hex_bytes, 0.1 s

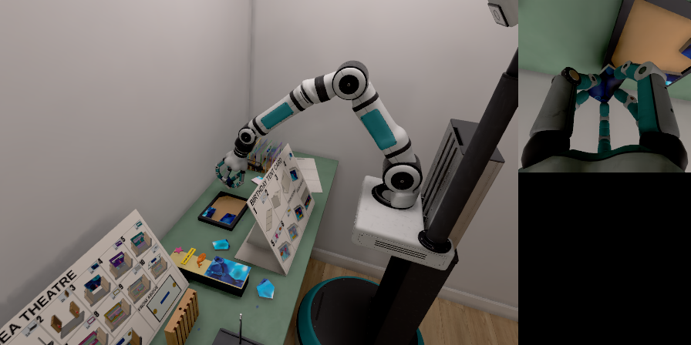R -98 743 1073, -34 93 12, -83 -24 -50, 40, tips 0 -23 145, 34 -11 146, 14 20 145, -22 30 145, -34 -12 145. Base. Camera 841, 2 55 84, 100 -4 0

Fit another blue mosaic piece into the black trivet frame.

89D84D7F7815829A02D6F800800800800800800800800800800800800800800800800800800
